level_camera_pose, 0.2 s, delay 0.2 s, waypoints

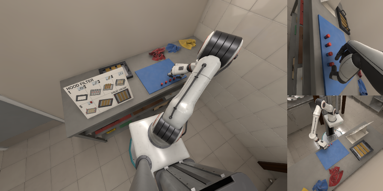R 308 741 639, 8 94 33, -97 0 23, 13, tips 24 42 154, 25 91 156, 9 62 105, -14 57 94, -30 56 85. Base. Camera 1640, 0 87 50, 100 0 0
R577685410508594533403500523013t500500500i500500500m500500500r500500500l500500500 B500500500

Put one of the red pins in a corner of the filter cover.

R577689410507594533402500521013l500499499 B500499500
